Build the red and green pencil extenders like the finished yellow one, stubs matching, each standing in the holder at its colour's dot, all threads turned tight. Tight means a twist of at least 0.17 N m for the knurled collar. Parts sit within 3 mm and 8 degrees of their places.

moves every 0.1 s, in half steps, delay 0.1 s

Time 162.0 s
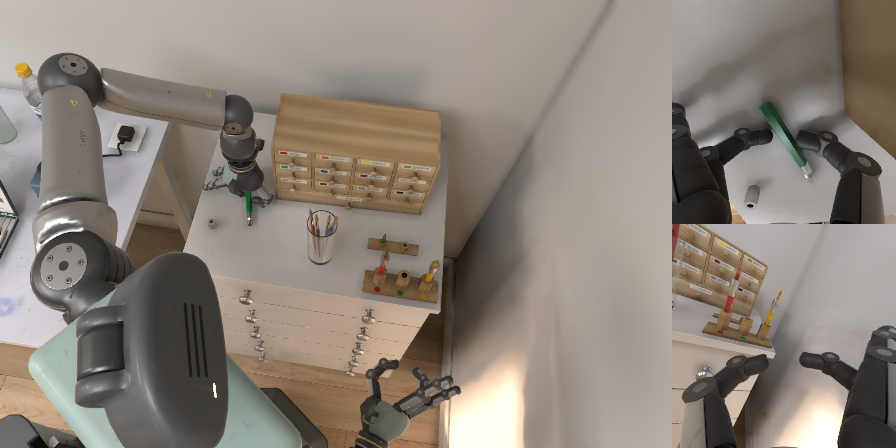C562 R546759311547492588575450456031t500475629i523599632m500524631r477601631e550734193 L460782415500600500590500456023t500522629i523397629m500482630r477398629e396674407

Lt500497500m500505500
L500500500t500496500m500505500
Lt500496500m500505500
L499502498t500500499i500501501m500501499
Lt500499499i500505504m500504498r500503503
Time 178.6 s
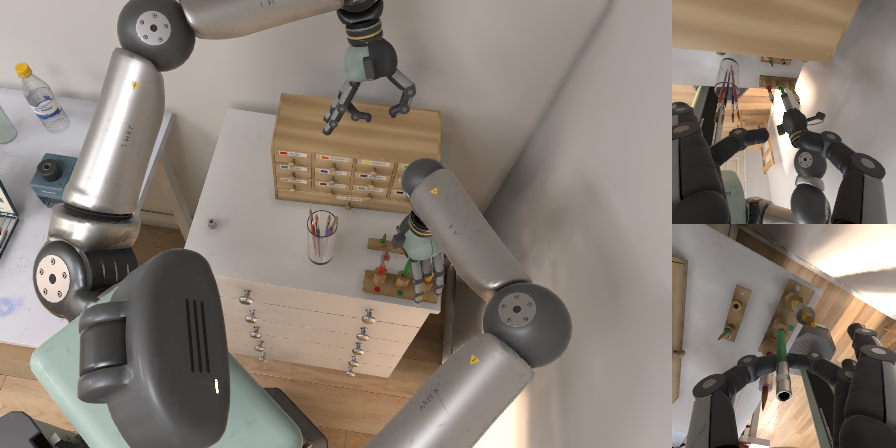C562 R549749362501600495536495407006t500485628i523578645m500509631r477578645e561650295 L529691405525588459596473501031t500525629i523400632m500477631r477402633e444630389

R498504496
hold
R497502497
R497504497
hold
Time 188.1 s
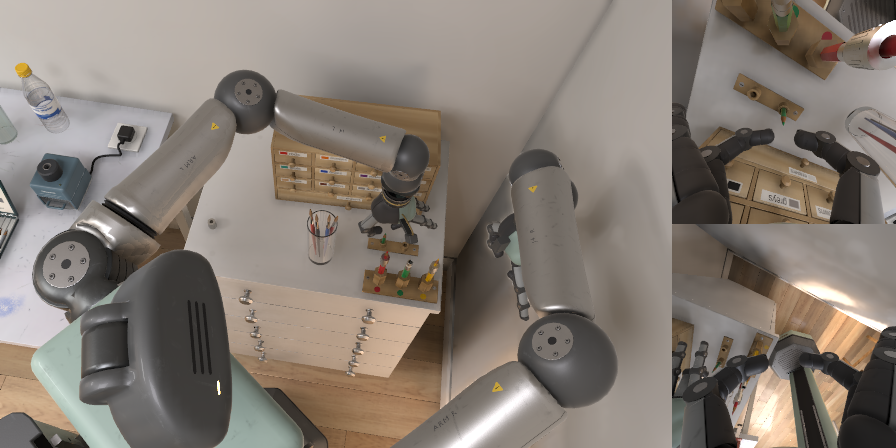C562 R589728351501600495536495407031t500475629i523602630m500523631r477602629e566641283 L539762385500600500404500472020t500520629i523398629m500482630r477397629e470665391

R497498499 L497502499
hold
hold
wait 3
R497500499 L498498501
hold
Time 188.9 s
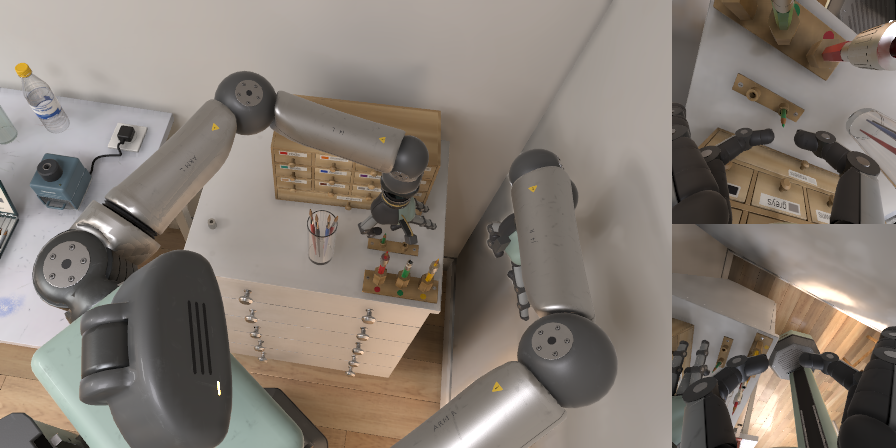C562 R589728351501600495536495407031t500475629i523602630m500523631r477602629e566641283 L539763385500600500404500472020t500520629i523398629m500482630r477397629e470666391

L497498499
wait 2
L499506498499500498500
L501516497
L500530496
L499540498
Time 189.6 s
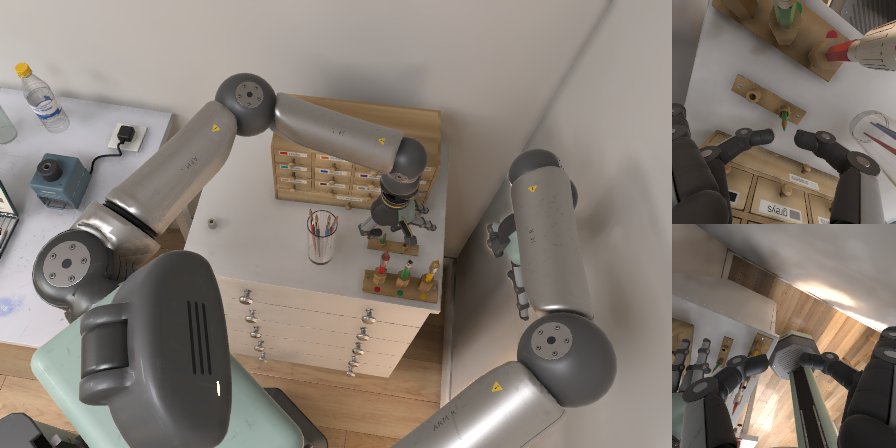C562 R589728351501600495536495407031t500475629i523602630m500523631r477602629e566641283 L540766385500600499404500472020t500520629i523398629m500482630r477397629e470667391

L497536499
L497524499
L499510498
hold
L497498499
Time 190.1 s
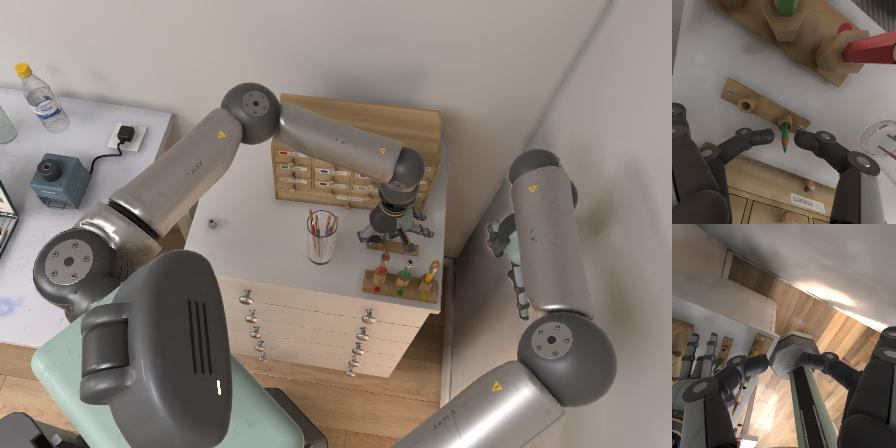C562 R589728351501600495536495407031t500475629i523602630m500523631r477602629e566641283 L540773385500600499404500472020t500520629i523398629m500482630r477397629e471672391

L497498499
Lt500498500m500501501
L497500499t500495500m500505501
Lt500495500m500505500
L497500499t500495500m500506500
L499500498m500506500
Lt500497500m500505500
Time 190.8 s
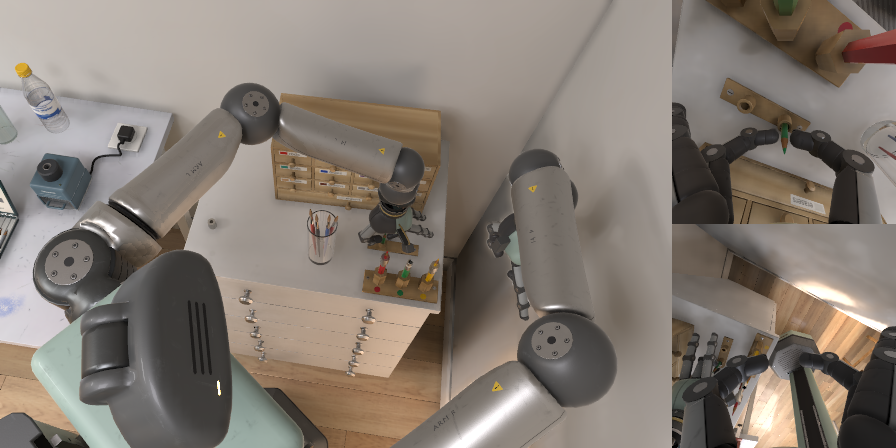C562 R589728351501600495536495407031t500475629i523602630m500523631r477602629e566641283 L540773385500600499404500472010t500515629i523398629m500488631r477397629e471672391

Lt500497500m500506500
L497498499t500496499m500503499
Lt500499498i500501501m500504497r500501501
Lt500497497i500505504m500507495r500505504
Lt500495496i500506505m500510493r500506505
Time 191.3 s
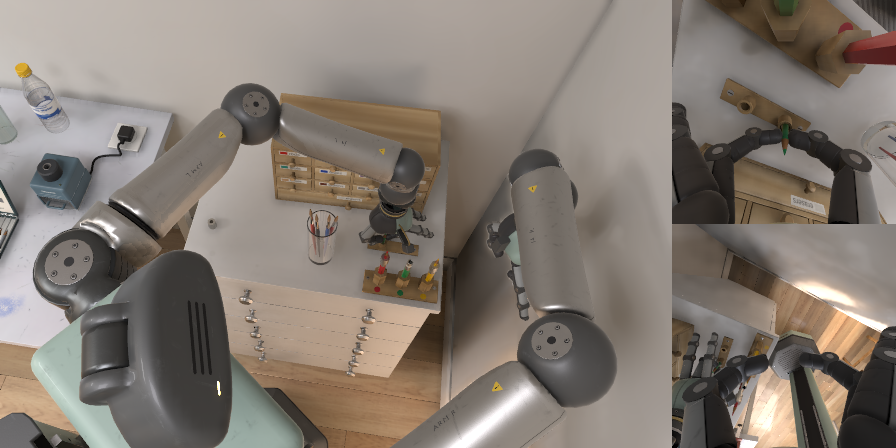C562 R589728351501600495536495407031t500475629i523602630m500523631r477602629e566641283 L540773385500600499404500472004t500513629i523398629m500491631r477398629e471672391

Li500506505r500506505
Lt500494497i500506505m500510495r500506505
Li500506505r500506505
Li500507505r500507505
Li500507504r500507504
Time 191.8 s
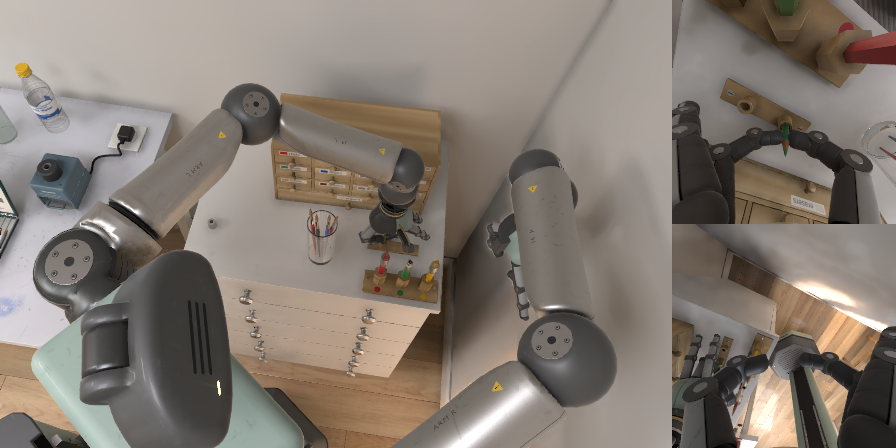C562 R589728351501600495536495407031t500475629i523602630m500523631r477602629e566641283 L540773385500600499404500472002t500513628i523407637m500492630r477407637e471672391

L497494499i500507504r500506504
L497488499i500507504r500507504
L497480499i500507504r500507504
L497470497i500507503r500504502
L498454494r500503502e500472496
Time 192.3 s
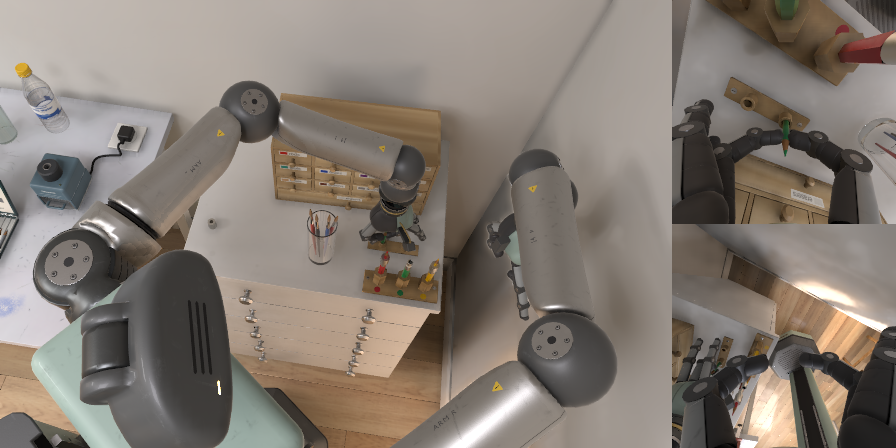C562 R589728351501600495536495407031t500475629i523602630m500523631r477602629e566641283 L540770385501600500404500472002t500513628i523417643m500492630r477417643e471671391

L501440491500498500500i500504502r500503501e500462494
L505426481502496499500e505448485
L510420467502492499500e505444481
L514420457499490498500r500502501e512440471
L517422447499488498500e516440465
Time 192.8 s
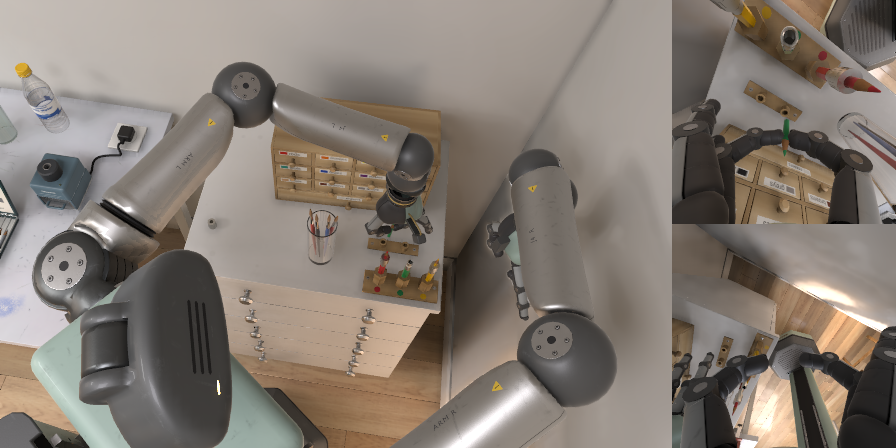C562 R589728351501600495536495407031t500475629i523602630m500523631r477602629e566641283 L542752380502600500405502467002t500513628i523422645m500493630r477421644e470659389

L519428442502486499500e518454464
L522434439501486497500e520458461
L521454441501486497500e520466461
L516472445501488497500e521480467
L510496461499492498500e516500482
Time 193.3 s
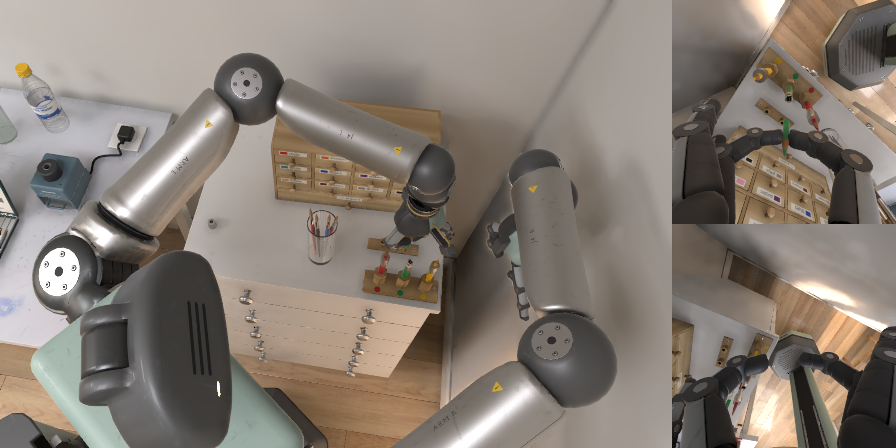C562 R589729351501600495536495407031t500475629i523602630m500523631r477602629e566641283 L548736364503600502410504456002t500513628i523423645m500493630r477422645e474645380

L505514481
L500516494500498500500
L497510499
L498504501
hold
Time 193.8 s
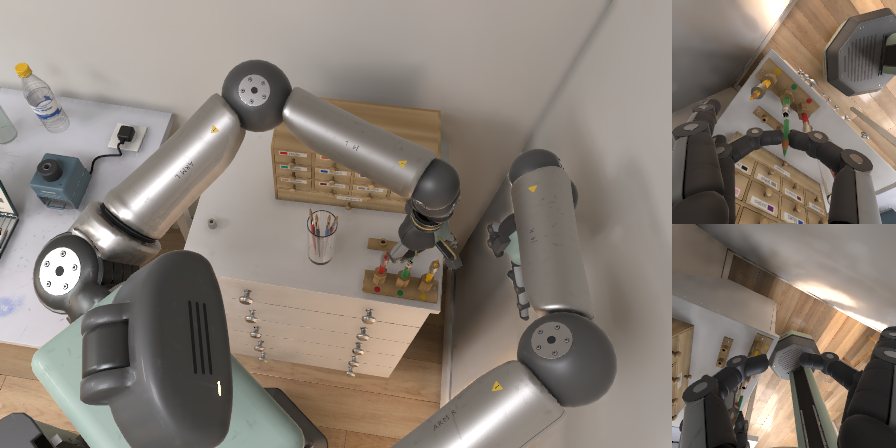C562 R589729351501600495536495407031t500475629i523602630m500523631r477602629e566641283 L549739361504600502412504453002t500513628i523423646m500493630r477422645e477646377

L497498499
hold
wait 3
L498500501
L500502500499500498500
L500506500
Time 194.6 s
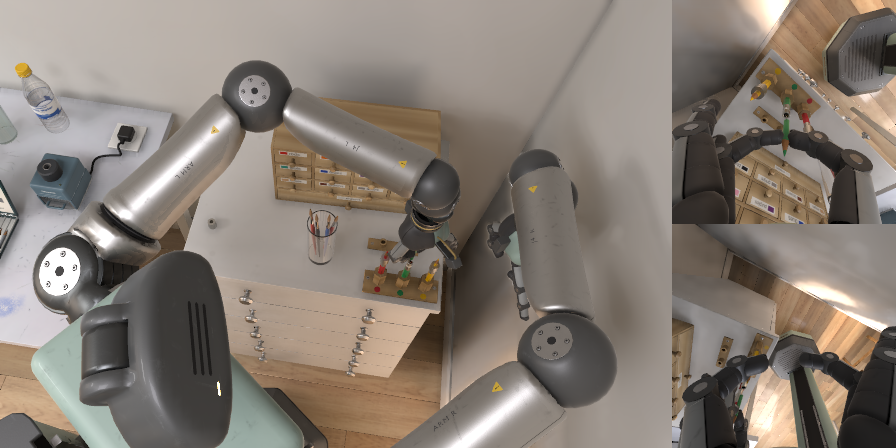C562 R589728351501600496536495407031t500475629i523602630m500523631r477602629e566641283 L549739361504600502412504453002t500513628i523423646m500493630r477422645e477646377

L497508499
L497508499
L497508499
L497510499
L497510499
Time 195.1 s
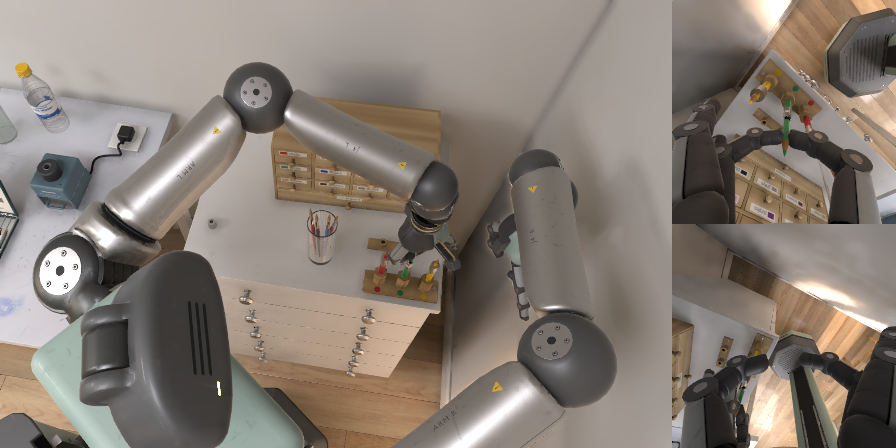C562 R589728351501600496536495407031t500475629i523602630m500523631r477602629e566641283 L550741361504600502412505453002t500513628i523423646m500493630r477422645e477647378

L497506499
L496504502
hold
L496500502
L496500500
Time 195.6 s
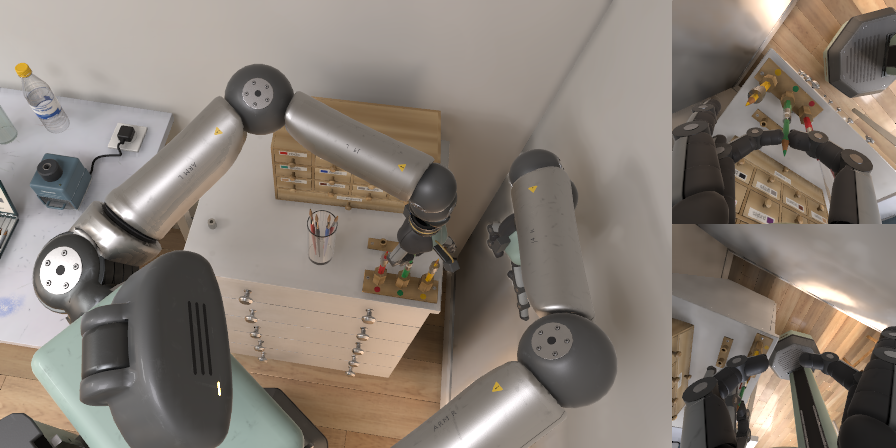C562 R589728351501600496536495407031t500475629i523602630m500523631r477602629e566641283 L549743361504600502412505453002t500513628i523423646m500493630r477422645e477649378

L496502500
L498502501
L498502501
L497504499
L497506497
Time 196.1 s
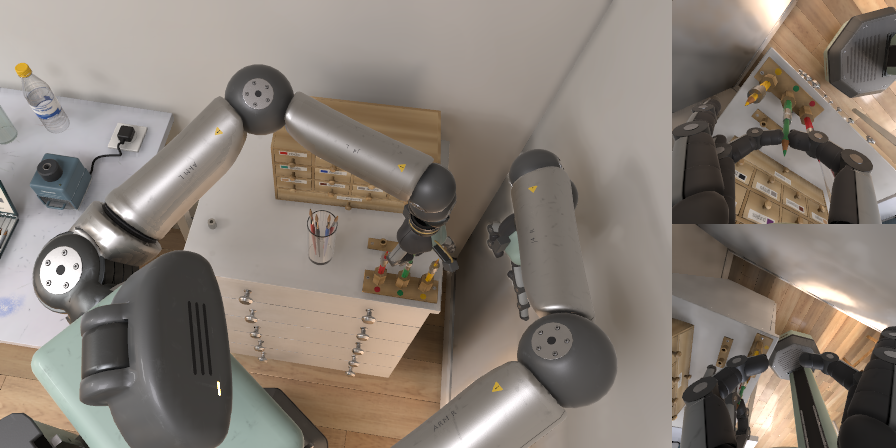C562 R589728351501600496536495407031t500475629i523602630m500523631r477602629e566641283 L549744361504600502412505453002t500513628i523423646m500493630r477422645e477649379

L497508497
L497510499
L497510499
L498510501
L498510501
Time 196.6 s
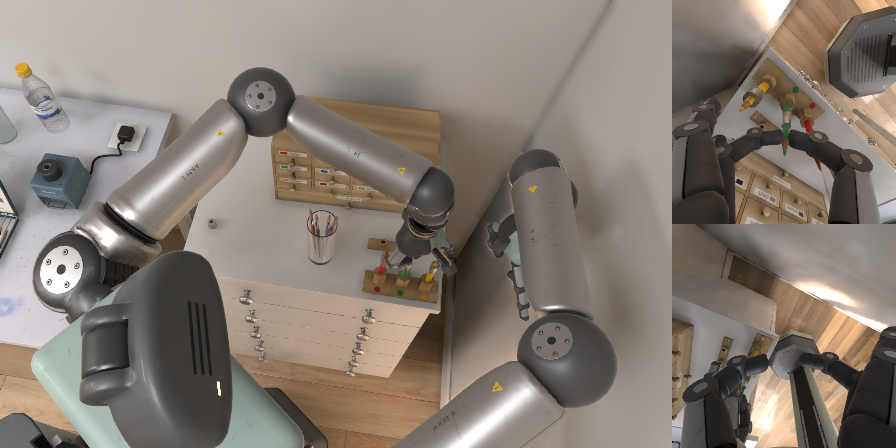C562 R589728351501600496536495407031t500475629i523602630m500523631r477602629e566641283 L549747361504600502412505453002t500513628i523423646m500493630r477422645e478651379

L497510499
L497508499
L497504499
L497502499
L497502499
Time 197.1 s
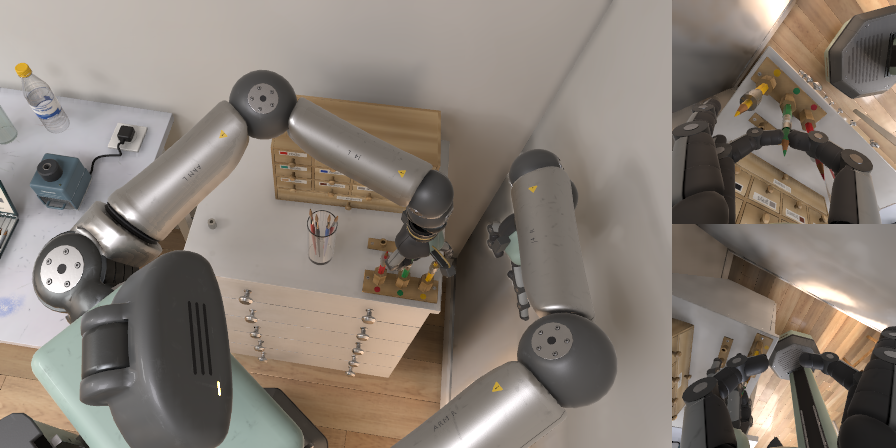C562 R589728351501600496536495407031t500475629i523602630m500523631r477602629e566641283 L549749361504600502412505453002t500513628i523423646m500493630r477422645e478653379

L497502499
L497502499
L496504500
L497498499
hold
hold
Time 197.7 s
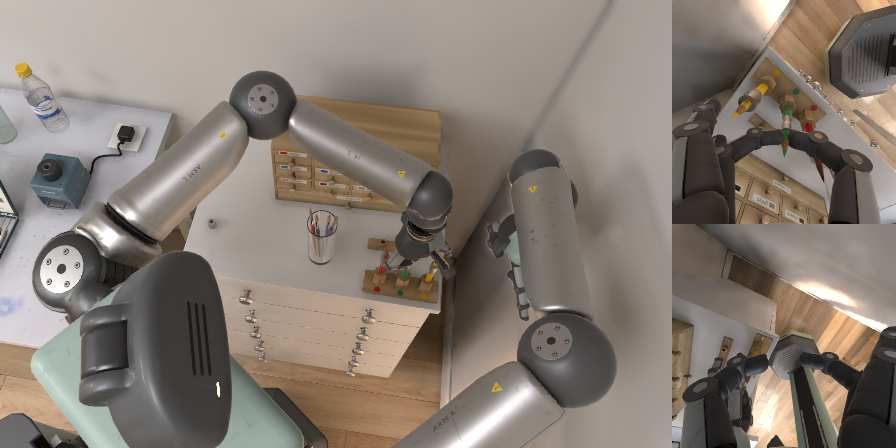C562 R589728351501600496536495407031t500475629i523602630m500523631r477602629e566641283 L549750361504600502412505453002t500512628i523423646m500493630r477422645e478653379

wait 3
Lt500497499m500507496
Lt500499500m500502499
Lt500501500m500499500
hold
Lt500501500
Lt500501500m500499500
Lt500504500m500497500
Lt500508500i500491495m500490500r500491495
Lt500511501i500486492m500488500r500486492
Lt500510502i500481488m500489500r500483490
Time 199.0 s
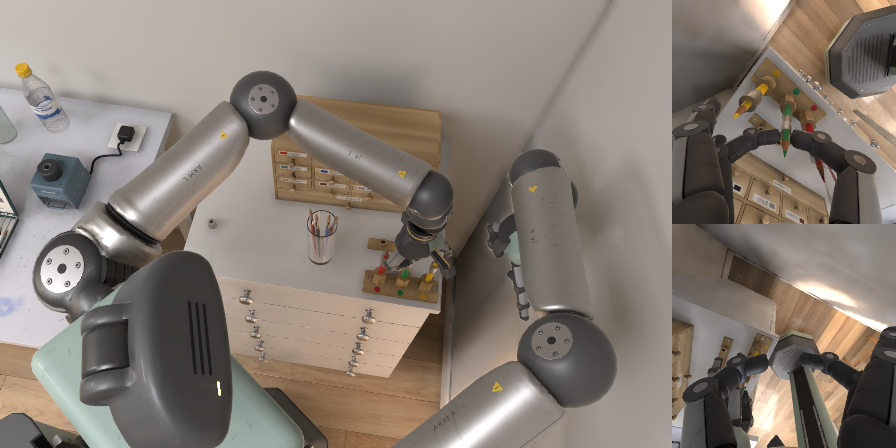C562 R589728351501600496536495407031t500475629i523602630m500523631r477602629e566641283 L549750361504600502412505453011t500517629i523421645m500488631r477421645e478653379

Lt500506501i500484490r500487491
Lt500502500i500488491r500488491
Lt500500499
Li500496497
hold
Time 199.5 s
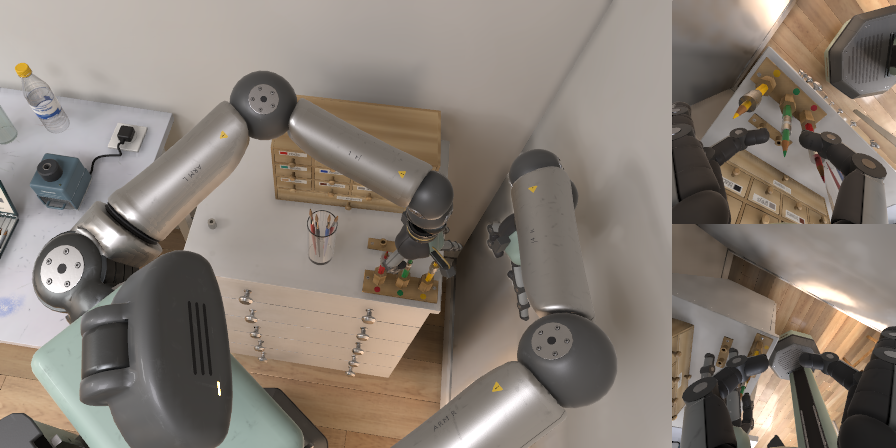C562 R589728351501600496536495407031t500475629i523602630m500523631r477602629e566641283 L549750361504600502412505453030t500525629i523400631m500477631r477400631e478653379

Lr500499499
Lr500499499
L496496500
L496494500
L497482499
L497468499
L494446500
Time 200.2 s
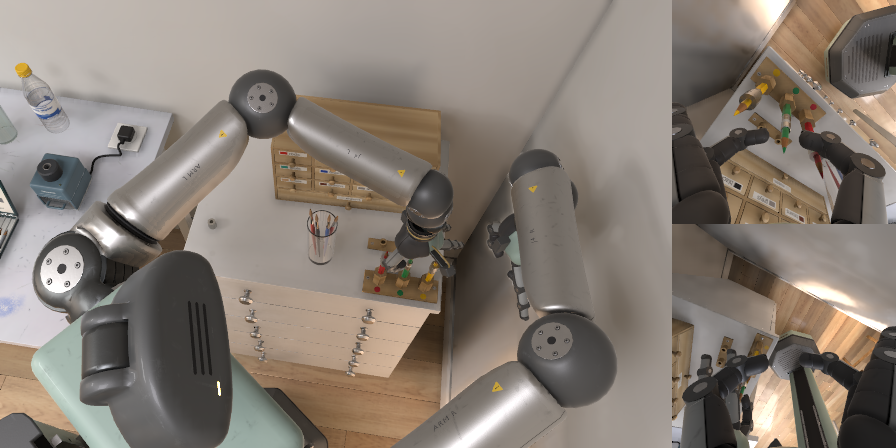C562 R589729351501600496536495407031t500475629i523602630m500523631r477602629e566641283 L549748361504600502412505453030t500525629i523398629m500477631r477398629e478652379

L484428503
L461416510500504500500
L440412517500506500500e440432512
L429414521500508500500e428424509
L423420524501508502500e426436510
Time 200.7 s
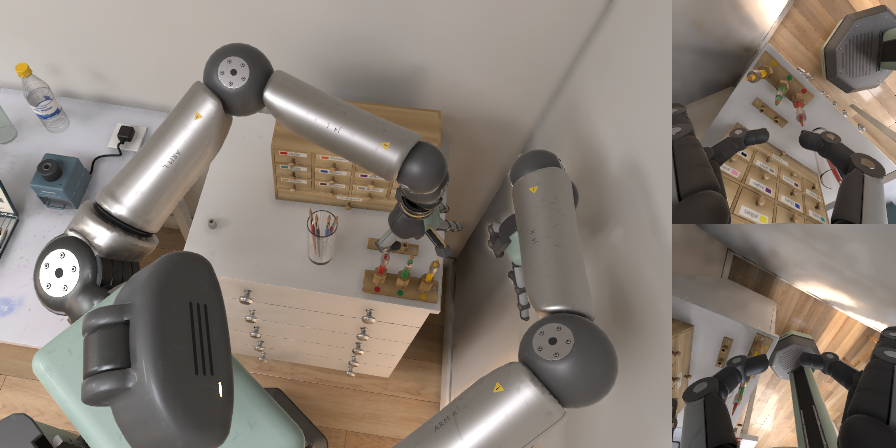C562 R589729351501600496536495407031t500475629i523602630m500523631r477602629e566641283 L542729363505600502411505455030t500525629i523398629m500477631r477398629e468639381

L420426525499508503500e420440506
L415432525499510503500e416448507
L407444526499510503500e413466515
L402458530501510502500e409468510
L398476532501510502500e403474506
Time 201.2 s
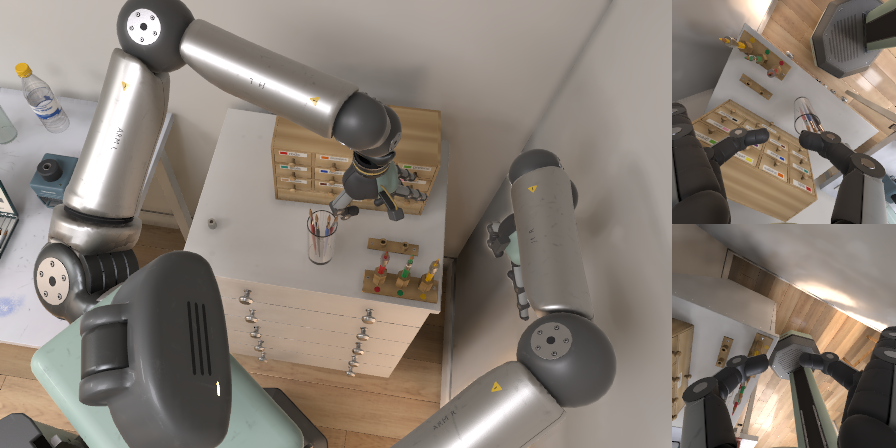C562 R589728351501600496536495407031t500475629i523602630m500523631r477602629e566641283 L519710370504600501407504463030t500525629i523398629m500477631r477398629e444624385

L396490531499512503500e406492514
L396508531499512503500e410512523
L398522532499510503500e412522524
L400536531502510504500
L402544530502510504500
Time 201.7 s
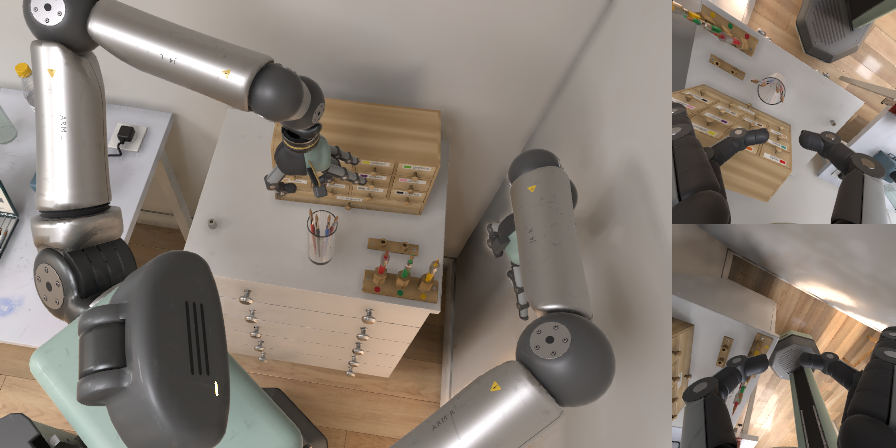C562 R589728351501600495536495407031t500475629i523602630m500523631r477602629e566641283 L491709380503600500404503473030t500525629i523398629m500477631r477398629e415623389

L410554527499510503500
L415564525501508502500
L421574523501508502500
L424578521501508502500
L431582521501508502500
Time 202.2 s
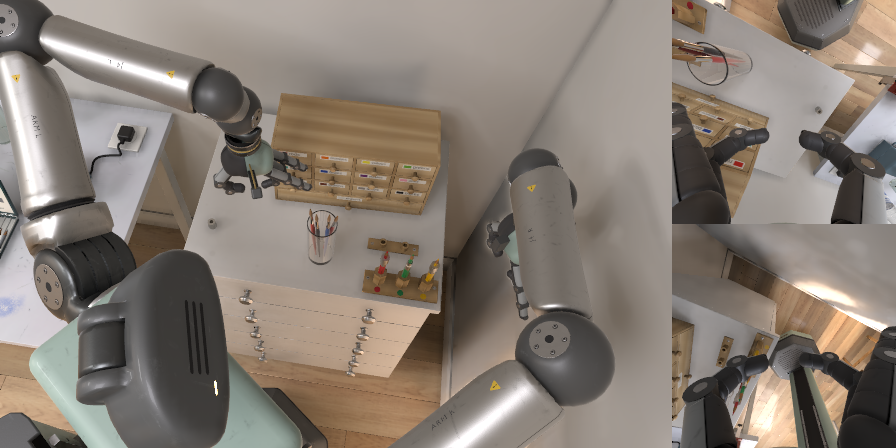C562 R589728351501600495536495407031t500475629i523602630m500523631r477602629e566641283 L467726387502600500402502482030t500525629i523398629m500477631r477398629e394639396

L436586518502506504500
L440590517502506504500
L442592516501506502500
L445592514500506500500e454586498
L449590513501506502500e457586496
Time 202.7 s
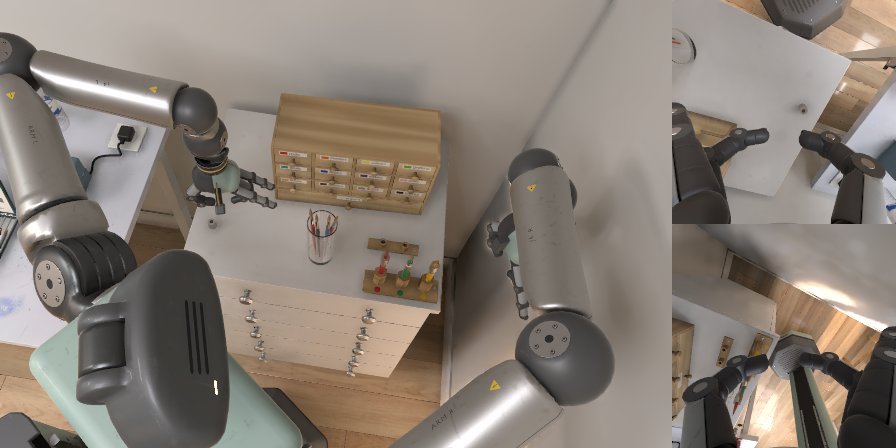C562 R589728351501600495536495407031t500475629i523602630m500523631r477602629e566641283 L450750393501600499401501489030t500525629i523398629m500477631r477398629e379659398

L458578509e472564495
L470562506503502501500e484542494
L484546503e495526498
L492532501
L497518499
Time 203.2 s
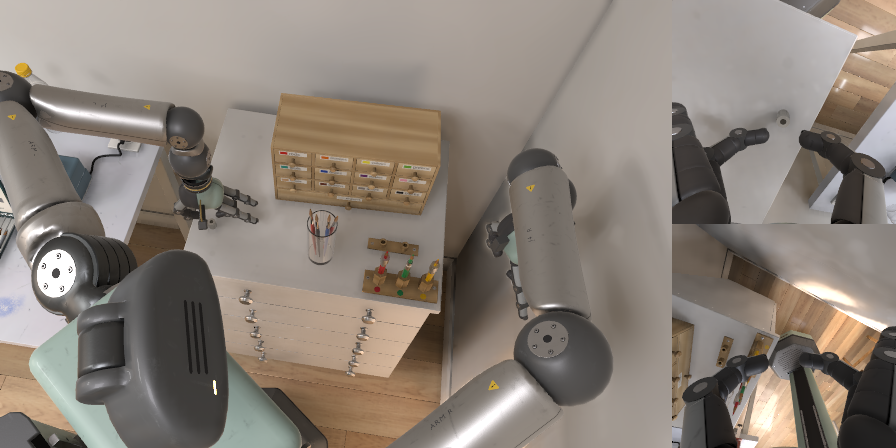C562 R589729351501600495536495407031t500475629i523602630m500523631r477602629e566641283 L440770396500600500400500492030t500525629i523398629m500477631r477398629e371676396

L498512496
L501504497
L501500497e502506504
L501498497500502500500
hold
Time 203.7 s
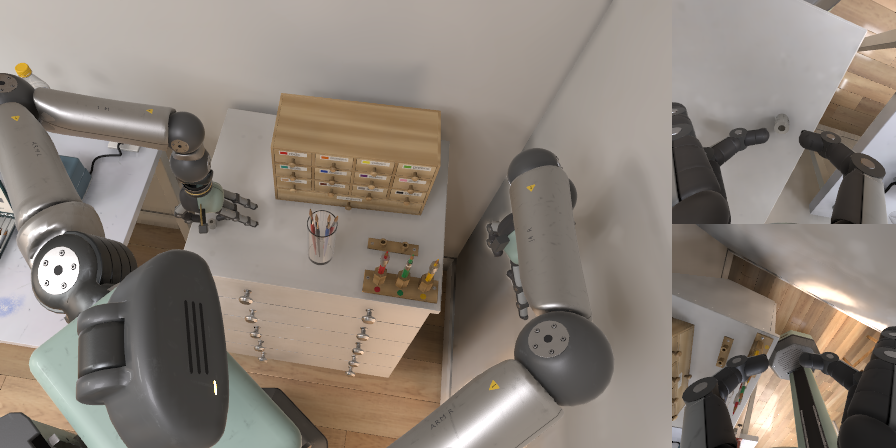C562 R589728351501600495536495407031t500475629i523602630m500523631r477602629e566641284 L440774396500600500400500492030t500525629i523398629m500477631r477398629e371677396

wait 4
L501498497
hold
L500498496
L500498496
hold
L501498497
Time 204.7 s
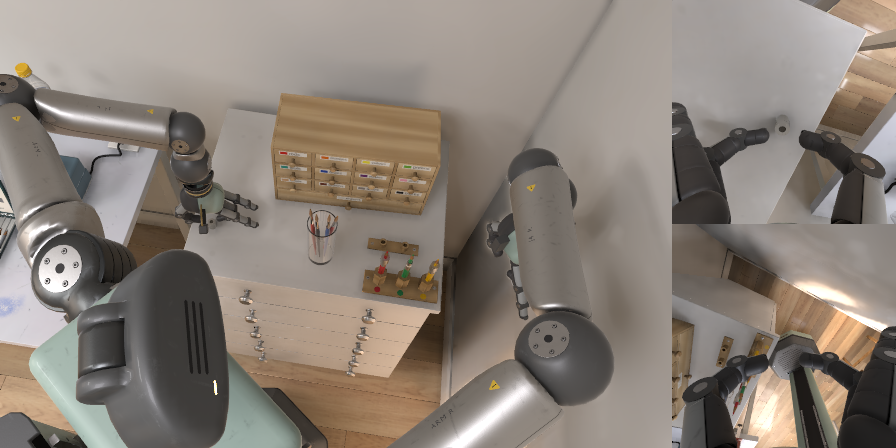C562 R589728351501600495536495407031t500475629i523602630m500523631r477602629e566641284 L440774396500600500400500493030t500525629i523398629m500477631r477398629e372677397

L504502498
L506504500
L504506500
L500508500
L499508498
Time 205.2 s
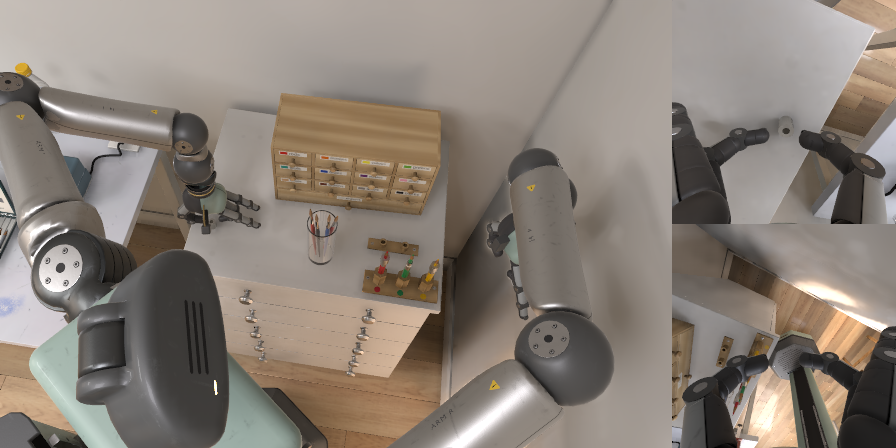C562 R589728351501600495536495407031t500475629i523602630m500523631r477602629e566641284 L441775396500600500400500493030t500525629i523398629m500477631r477398629e373677398

L498508496
L499508498
L501508497
L501508497502500499500
L499508498
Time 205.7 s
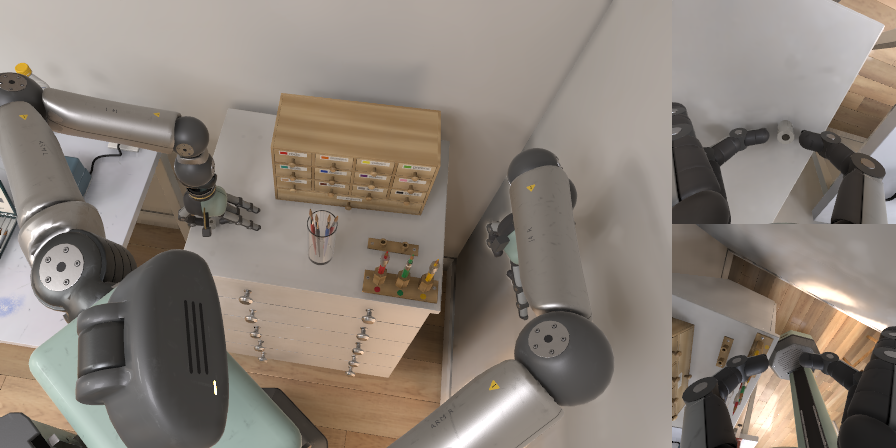C562 R589728351501600495536495407031t500475629i523602630m500523631r477602629e566641284 L441778396500600500400500493030t500525629i523398629m500477631r477398629e374678398

L499508498
L499508498
L498508496
L500506496e507506506
L501504497e506506504
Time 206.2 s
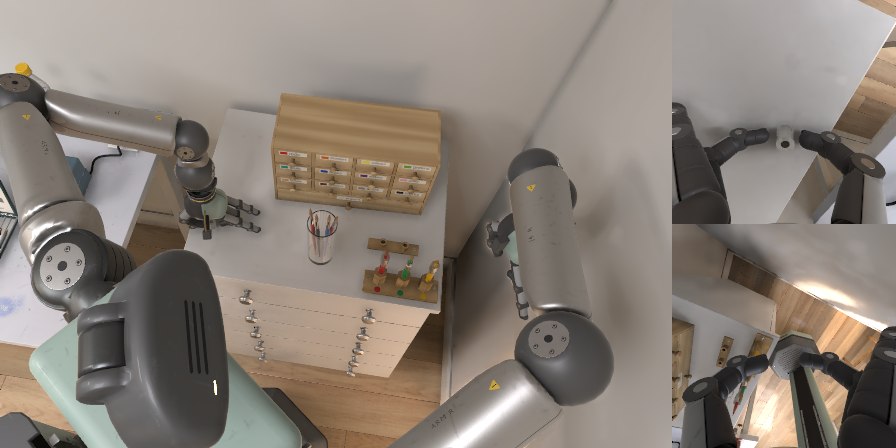C562 R589728351501600495536495407031t500475629i523602630m500523631r477602629e566641284 L441781396500600500400500493030t500525629i523398629m500477631r477398629e374678398

L499504498e506504504
L499506498e506502504
L499498498
hold
hold
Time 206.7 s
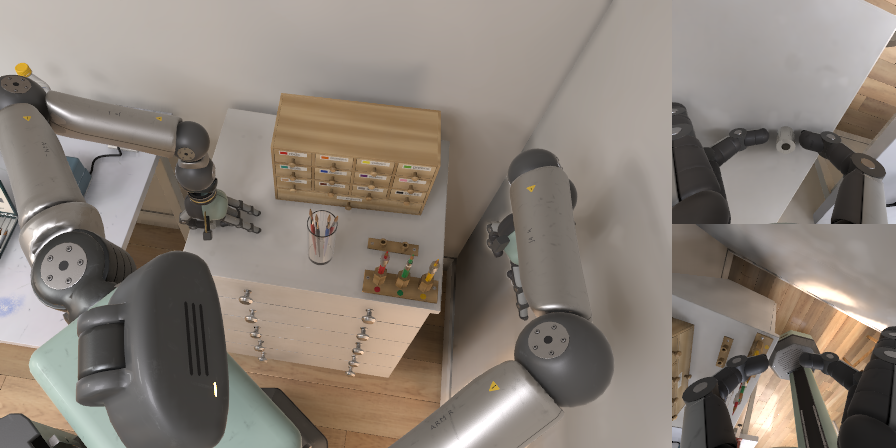C562 R589728351501600495536495407031t500475629i523602630m500523631r477602629e566641284 L441781396500600500400500493030t500525629i523398629m500477630r477398629e374679398

hold
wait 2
L499494498t500497500m500502500
L499492498t500495500m500505500
L499492498
L499494498t500496500m500505500
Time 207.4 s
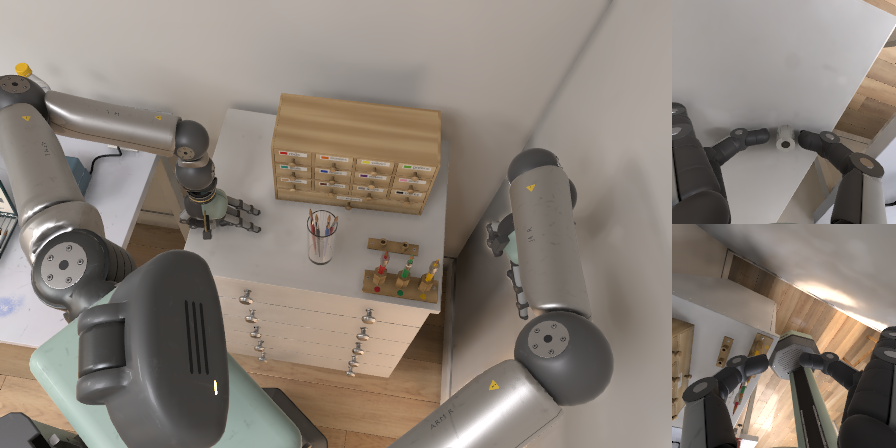C562 R589728351501600495536495407031t500475629i523602630m500523631r477602629e566641284 L441781396500600500400500493027t500523629i523398629m500478630r477398629e374679398

Lm500505500
L501496497t500498500m500505500
Lt500497500m500505500
Lt500496500m500505500
Lt500501500m500501500
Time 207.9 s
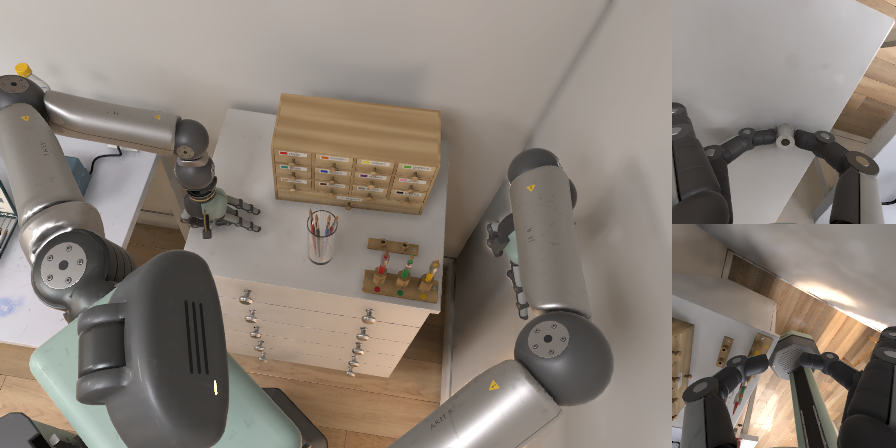C562 R589728351501600495536495407031t500475629i523602630m500523631r477602629e566641284 L441780396500600500400500493016t500519629i523398629m500485631r477398629e374679398

Lt500498498i500501501m500505497r500502502
Lt500495496i500504504m500509494r500506505
Lt500493496i500507506m500511493
Li500507506m500510495r500506505
Lt500493497i500507505m500511495r500506505
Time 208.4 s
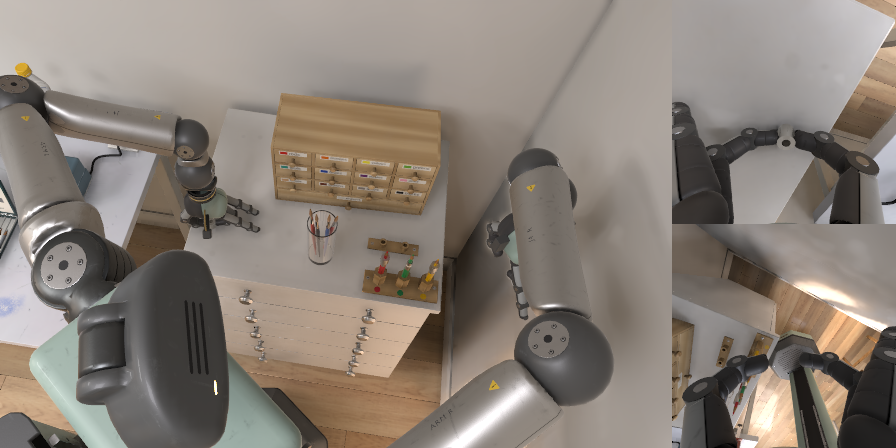C562 R589728351501600495536495407031t500475629i523602630m500523631r477602629e566641284 L441780396500600500400500493013t500518628i523401632m500488629r477402633e374679398

Lt500491497i500507505m500513494r500507505
L498492496t500490495m500516491r500507505
L498482496t500490495i500507504
L501470497t500489494i500507504m500518489r500506504
L506460498498502501500i500506504
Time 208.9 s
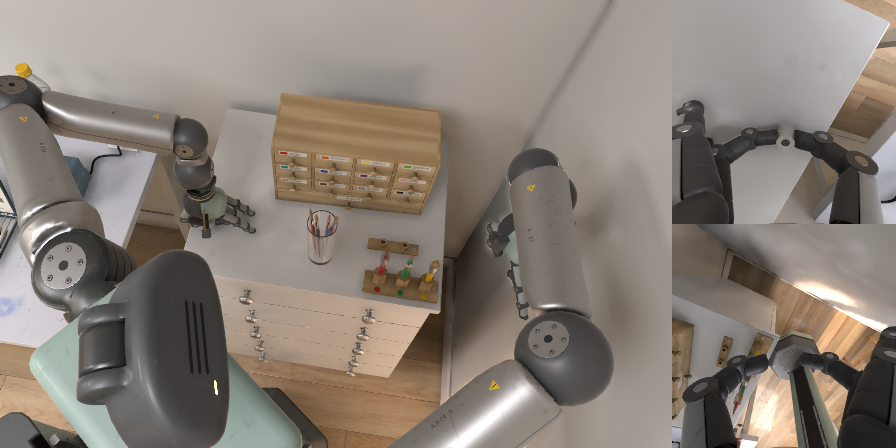C562 R589728351501600495536495407031t500475629i523602630m500523631r477602629e566641284 L441778396501600500400501493012t500517628i523410639m500488630r477410639e373679397

L524446501492514497500i500506503
L545438503484528494500
L564438508477540488500
L576442509475544482500i500503501
L574434506480540478500i500504501
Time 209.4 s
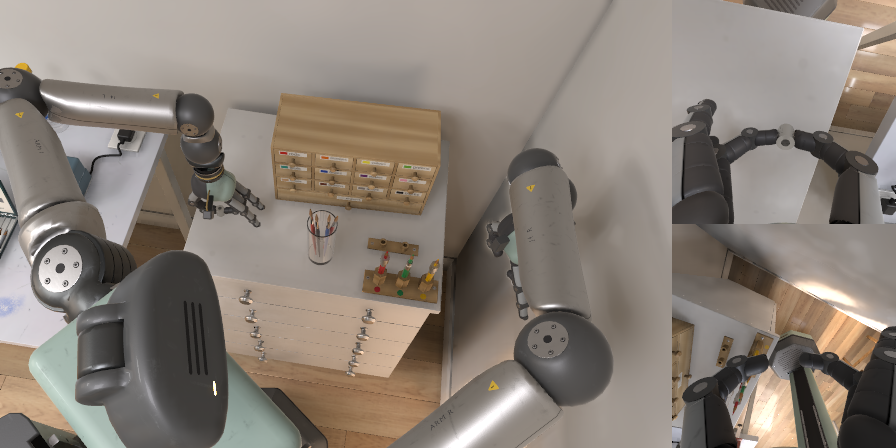C562 R589728351501600495536495407031t500475629i523602630m500523631r477602629e566641284 L450765397505599489401506512012t500517628i523419644m500488630r477415642e376675399

L567420500488532477500e524474510
L550408494499520477500e499476498
L537400489507508475500e477482488
L523396484511498476500e468490481
L518396481513490479500e469492483
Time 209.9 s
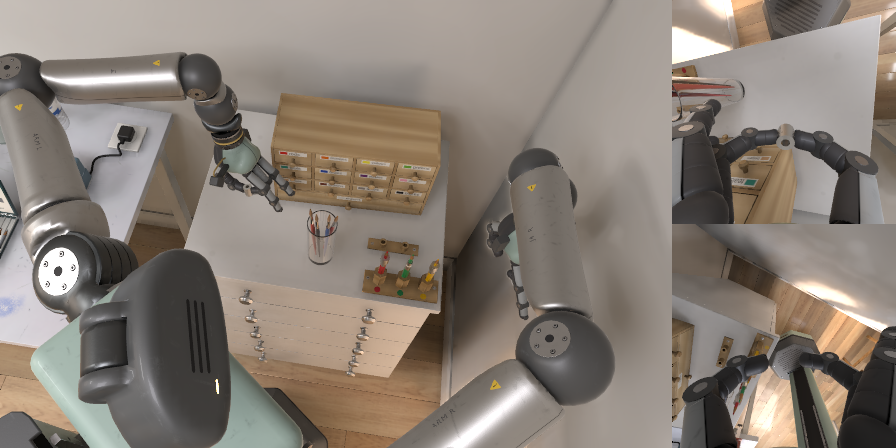C562 R589728351501600495536495407031t500475629i523602630m500523631r477602629e566641283 L466742397521595479411528535012t500517628i523423645m500488630r477415642e378669400

L517396480514488481500e479488485
L520398474513486486500e492480492
L528400462512486493500e520456502
L535408450512486503500e549418508
L545426437510486518500e592386511
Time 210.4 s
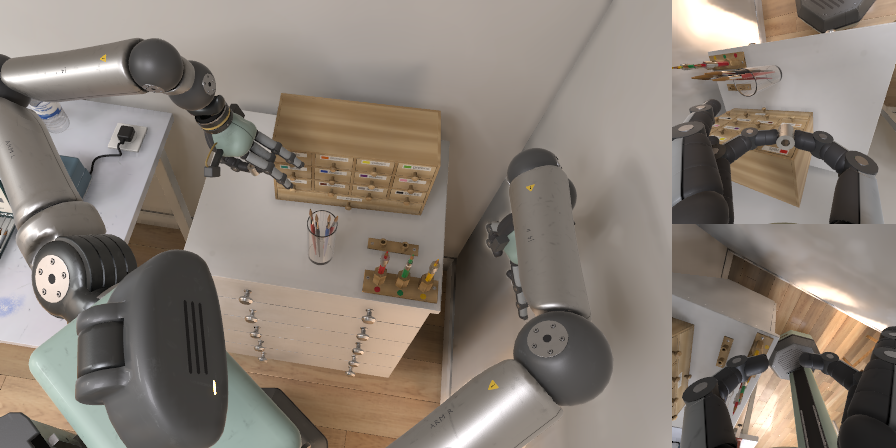C562 R589728351501600495536495407031t500475629i523602630m500523631r477602629e566641284 L472715392537593495412537530012t500517628i523423645m500488630r477415642e374663396

L555448429506486530500e629366502
L570472429506492534500e651360482
L580494433503498533500e656372458
L588512441502504525500e648398444
L592524455501510519500e637430444
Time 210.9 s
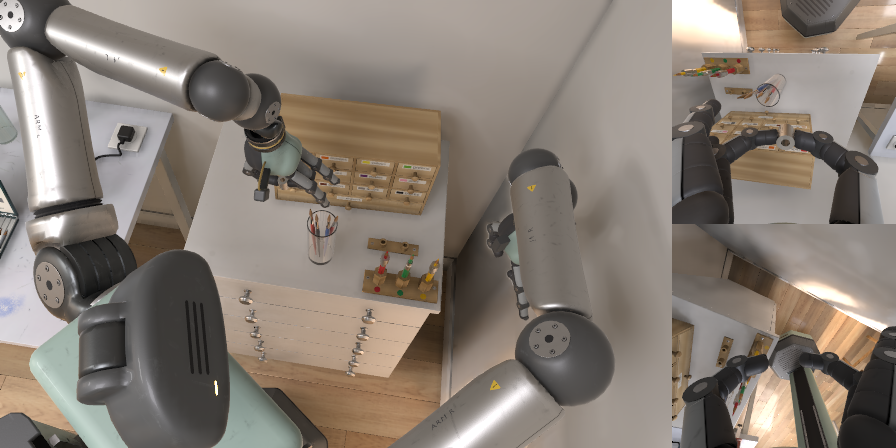C562 R589729351501600495536495407031t500475629i523602630m500523631r477602629e566641284 L488703375512599505403510523012t500517628i523423645m500488630r477415642e408628393

L593534467498516512500e626470460
L595540473498518505500
L594544480496520502500
L594546482496522500500
L593548484497522499500
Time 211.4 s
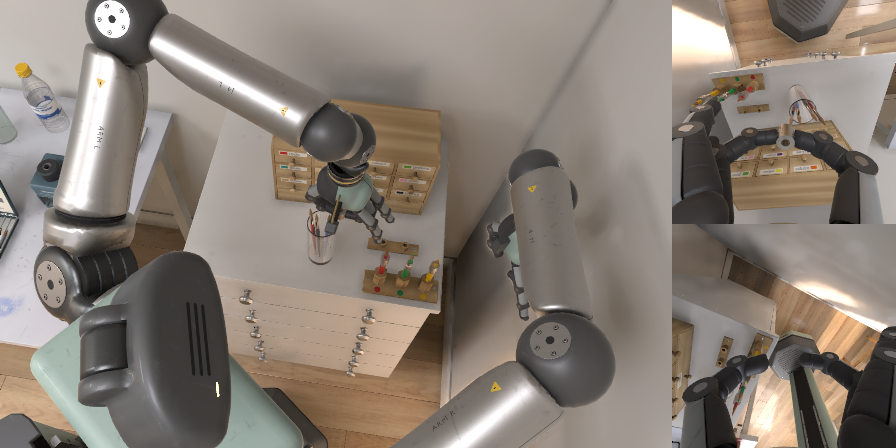C562 R589728351501600495536495407031t500475629i523602630m500523631r477602629e566641283 L513713366501600503407499536012t500517628i523423645m500488630r477415642e442621382

L590548486498522496500
L590550486497522497500
L585552486497520497500
L575552488498518496500
L560550492498516496500
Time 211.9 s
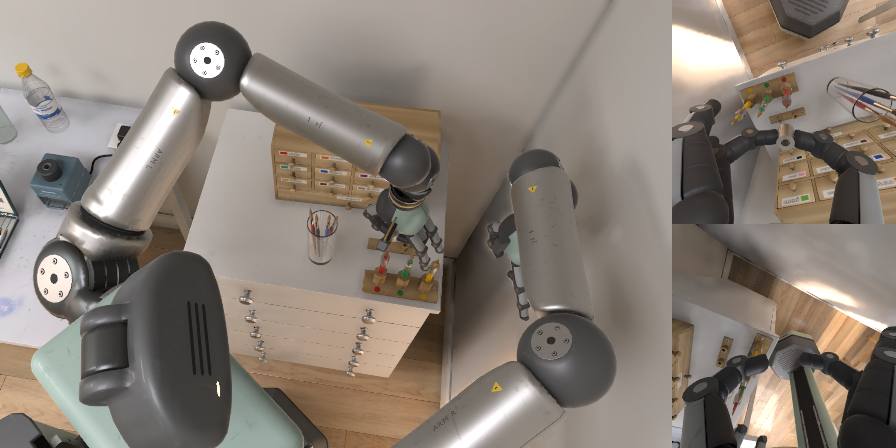C562 R589728351501600496536495407031t500475629i523602630m500523631r477602629e566641283 L539727362501600500416501554012t500517628i523423645m500488630r477415642e466630376

L539540494499510498500
L520532496499506498500
L508522499
L500512500
L497504499
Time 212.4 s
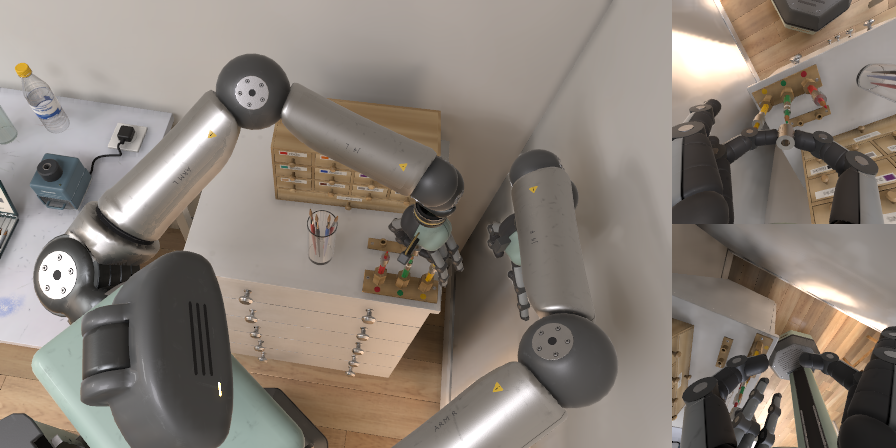C562 R589728351501600496536495407031t500475629i523602630m500523631r477602629e566641283 L549737361502600498421503561012t500517628i523423645m500488630r477415642e476638372

L497500499
hold
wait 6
L496498502
hold
L496498500
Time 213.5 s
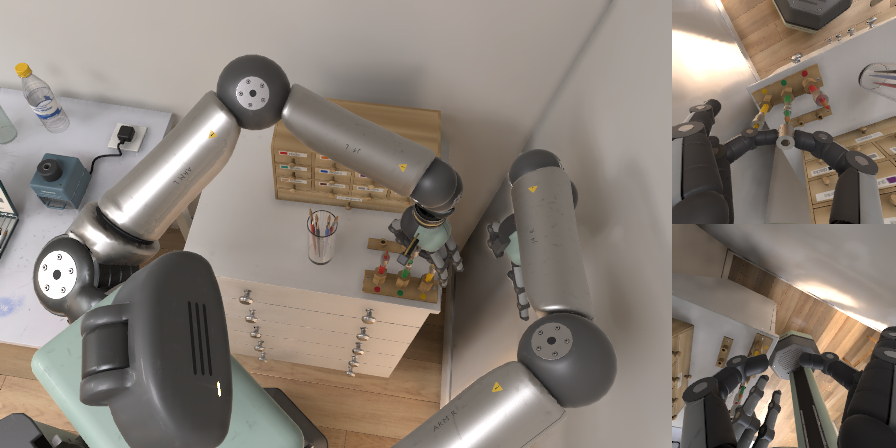C562 R589728351501600496536495407031t500475629i523602630m500523631r477602629e566641283 L549738361502600498421503561012t500517628i523423645m500488630r477415642e476639373

hold
hold
L496502500
L496508500498500501500
L496518500
L497524499
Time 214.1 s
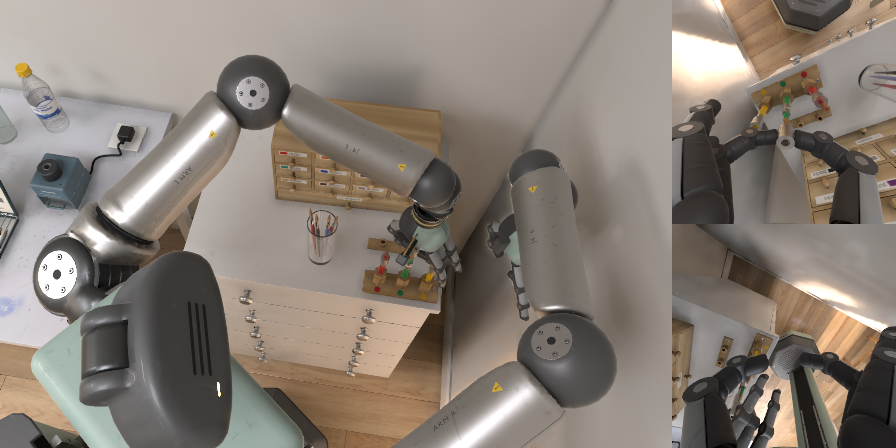C562 R589728351501600496536495407031t500475629i523602630m500523631r477602629e566641283 L549740361502600498421503561012t500517628i523423645m500488630r477415642e476640373

L497524499
L497520499500500500500
L497512499
L496506500
L496502500
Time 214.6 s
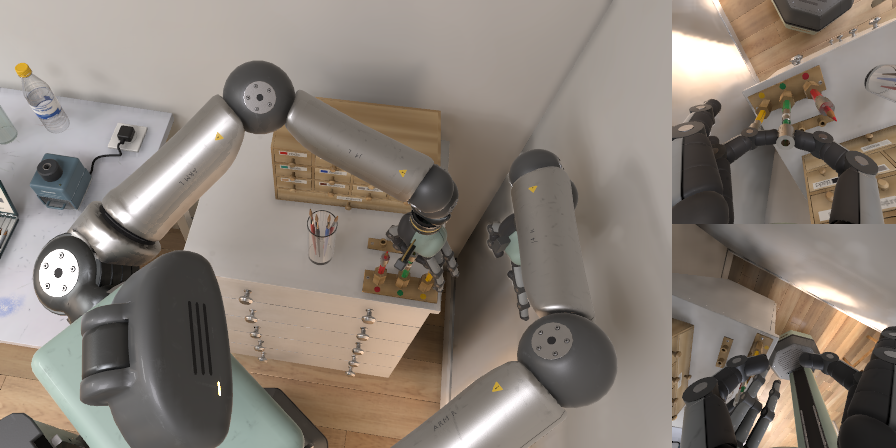C562 R589729351501600496536495407031t500475629i523602630m500523631r477602629e566641283 L549745361502600497421503561012t500517628i523423645m500488630r477415642e478643374

hold
L497500499
hold
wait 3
L497500499
L497504499
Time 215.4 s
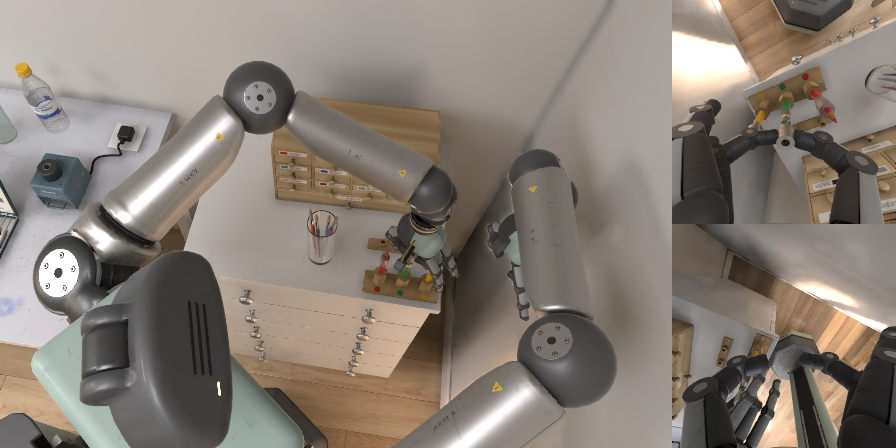C562 R589728351501600496536495407031t500475629i523602630m500523631r477602629e566641283 L549746361502600497421503561012t500517628i523423645m500488630r477415642e478643375

L497508499
L497508499
L497508499
L497508499
L497506499
